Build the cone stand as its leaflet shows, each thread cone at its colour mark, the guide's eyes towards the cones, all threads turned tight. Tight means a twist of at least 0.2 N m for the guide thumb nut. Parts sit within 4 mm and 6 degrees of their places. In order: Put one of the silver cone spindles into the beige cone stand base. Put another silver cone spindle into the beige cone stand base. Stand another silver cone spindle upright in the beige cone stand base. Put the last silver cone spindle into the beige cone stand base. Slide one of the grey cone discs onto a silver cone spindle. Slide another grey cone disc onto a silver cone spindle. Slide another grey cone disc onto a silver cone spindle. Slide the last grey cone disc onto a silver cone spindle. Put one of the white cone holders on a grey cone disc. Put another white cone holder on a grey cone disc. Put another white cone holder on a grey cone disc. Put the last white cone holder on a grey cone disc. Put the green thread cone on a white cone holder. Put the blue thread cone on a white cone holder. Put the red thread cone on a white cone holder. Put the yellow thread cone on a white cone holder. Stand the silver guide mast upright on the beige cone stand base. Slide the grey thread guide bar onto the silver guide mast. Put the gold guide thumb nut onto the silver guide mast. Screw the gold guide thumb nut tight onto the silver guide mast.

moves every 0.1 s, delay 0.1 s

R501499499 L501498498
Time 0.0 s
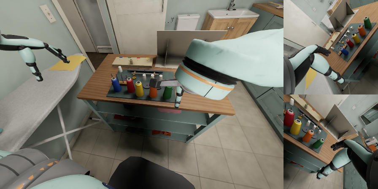C551 R526565303500600500535500594081t513490603i518589604m503590605e590509265 L423541316500600500465500406080t513510603i518411604m503411605e367540258

R500495498e498491496 L500495498e500495500
R500486497501500500500e494474489 L500487497501500500500e499486495
R500478497e492464485 L500479496e498477494
R500475497e492463485 L500475496e498473496
R501478498e492467488 L501477498e499474498
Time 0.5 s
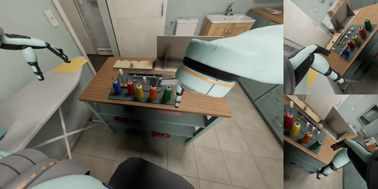C549 R528565306500600501535499593081t513490603i518589604m503590605e589502262 L424541319500600501464501407080t513510603i518411604m503411605e368539260

R502485500e493473492 L501484500e499477498
R502494502e494483496 L502492502499500500500
R501499501499500500500e497493498
hold
L501498499
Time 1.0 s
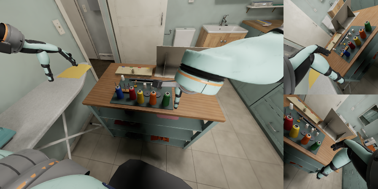C548 R529568310500600499536501593081t513490603i518589604m503590605e588500263 L426544324500600500464500407080t513510603i518411604m503411605e369539263

hold
hold
B505501501
B516504502
B529508503
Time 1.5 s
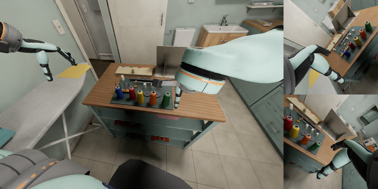C547 R529567311500600500536499593081t513490603i518589604m503590605e588501265 L426544324500600501464501407080t513510603i518411604m503411605e369540266

B541511505
B550513506
B555514506
B556514507
B553513507
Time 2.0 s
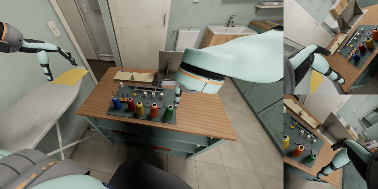C548 R529568310500600499536501593081t513490603i518589604m503590605e587500261 L426544323500600499464499407080t513510603i518411604m503411605e368539262

B545512505
B535509504
B522506503
hold
hold
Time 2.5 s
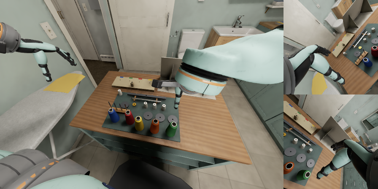C548 R529568309500600499536501593081t513490603i518589604m503590605e587499259 L426544322500600499464499407080t513510603i518411604m503411605e368539260

hold
hold
hold
hold
hold
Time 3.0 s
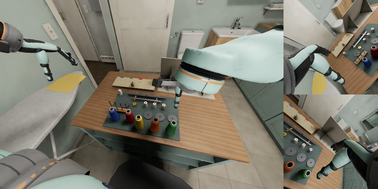C548 R529568310500600499536500593081t513490603i518589604m503590605e587500262 L426544324500600500464500407080t513510603i518411604m503411605e368539263

hold
hold
hold
R505495506500504503500
R510491514501508506500
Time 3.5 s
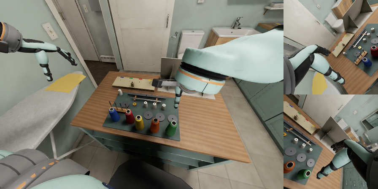C548 R530567311498600500538501593081t513490603i518589604m503590605e588501262 L426544323500600500464500407080t513510603i518411604m503411605e369539263

R514488519501511509500
R517486521501513510500
R518485522502514511500
R517485522502515511500
R516486523502515510500
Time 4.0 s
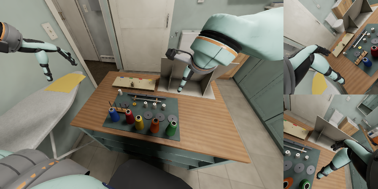C548 R538560324480598504559509580081t513490603i518589604m503590605e594504261 L426544323500600500464500407080t513510603i518411604m503411605e368539263

R516488523502514510500
R517488523502514511500
R517488522502515511500
R517489522502514511500
R517490522502514511500
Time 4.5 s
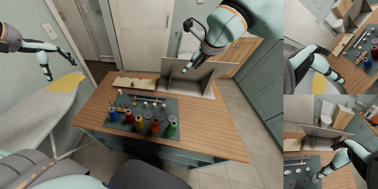C548 R546554338462591514576522562081t513490603i518589604m503590605e596508262 L426544323500600500464500407080t513510603i518411604m503411605e368539263

R516491522502515510500
R516491522502514510500
R516491522502514511500
R516492522503515511500
R516493522503515510500
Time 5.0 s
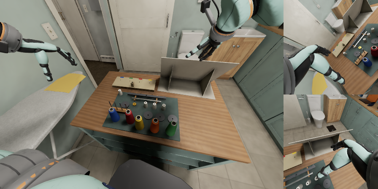C548 R555549352450581529584537539081t513490603i518589604m503590605e596512265 L426544323500600500464500407080t513510603i518411604m503411605e368540263

R516493522502514510500
R516493522502514511500
R515495522502514511500
R516495522502515510500
R516495522502515510500
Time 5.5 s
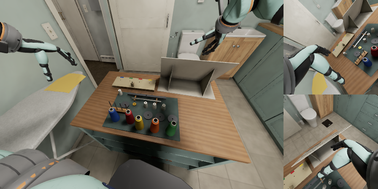C548 R563546366445570546582554517081t513490603i518589604m503590605e590517271 L426544323500600500464500407080t513510603i518411604m503411605e368540263

R515496521502514511500
R515496521502514510500
R513496519502513509500
R511497516502511507500
R508498512502508505500
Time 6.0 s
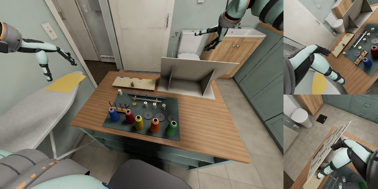C548 R571545378446558561573569499081t513490603i518589604m503590605e579521278 L426544323500600500464500407080t513510603i518411604m503411605e368540262

R505498507502506504500
R504498502501504502500
R502498500
R501498499501501500500
hold
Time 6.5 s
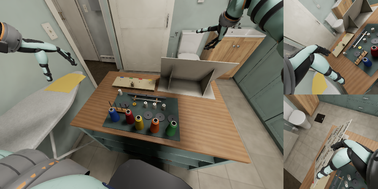C548 R572545381448555565570572496081t513490603i518589604m503590605e572523281 L426544323500600500464500407080t513510603i518411604m503411605e368540262

R500499497500500500500
hold
hold
hold
hold
R505499490500495497500
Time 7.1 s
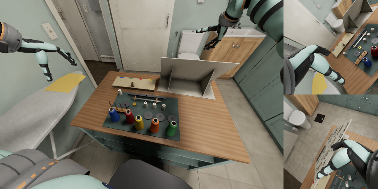C548 R572545381448555565570572495081t513490603i518589604m503590605e571523281 L426544323500600500464500407080t513510603i518411604m503411605e368540262

R509501481500490493500
R511503475500488491500
R512504473500486491500
R512504473499485490500
R511505473499485490500
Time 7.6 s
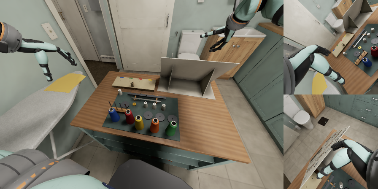C548 R577547371444563554579560511081t513490603i518589604m503590605e594520270 L426544323500600500464500407080t513510603i518411604m503411605e368540263

R510505474499485490500
R511505474499485490500
R512506474499485490500
R512507474499485490500
R511507474499485490500
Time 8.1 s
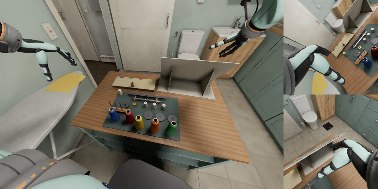C548 R583551357446575538583544534081t513490603i518589604m503590605e607519259 L426544323500600500464500407080t513510603i518411604m503411605e368540263

R511507474499485490500
R510508475499486490500
R510508475499486490500
R510509475499485490500
R510510474499485490500
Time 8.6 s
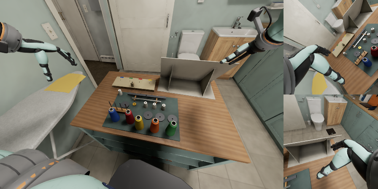C548 R588556343453586523578527556081t513490603i518589604m503590605e615519247 L426544323500600500464500407080t513510603i518411604m503411605e368540263

R510510474499486490500
R510511475499486490500
R510511475499485490500
R510512474499485490500
R510513475499486490500
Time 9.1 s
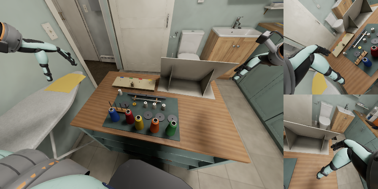C548 R594563329467594511563513576081t513490603i518589604m503590605e622520234 L426544323500600500464500407080t513510603i518411604m503411605e368540263

R510514475499486490500
R509514474499486491500
R509515474499486491500
R509516475499486490500
R509515475499486490500
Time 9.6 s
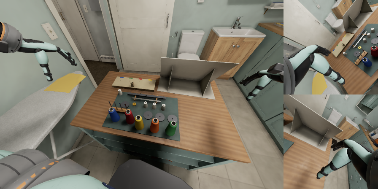C548 R600573315484599503542504591081t513490603i518589604m503590605e625523221 L426544323500600500464500407080t513510603i518411604m503411605e368540263

R508514478499487491500
R507512482499490493500
R505509486499493495500
R503506489500494496500
R502503493
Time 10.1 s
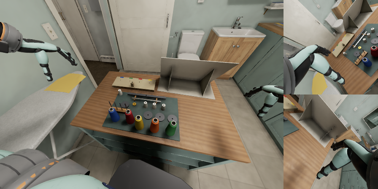C548 R604580305499600500523500597081t513490603i518589604m503590605e627524213 L426544323500600500464500407080t513510603i518411604m503411605e368539263

R501500497500499499500
R500499498
hold
R500499499
hold
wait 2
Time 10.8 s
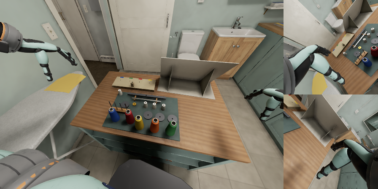C548 R605581304500600500521500598081t513490603i518589604m503590605e627524212 L426544323500600500464500407080t513510603i518411604m503411605e368539263

hold
R500497498
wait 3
Lm500501500
Li498500500m500513500
Li497500500m500540488
Li496500500m501546471
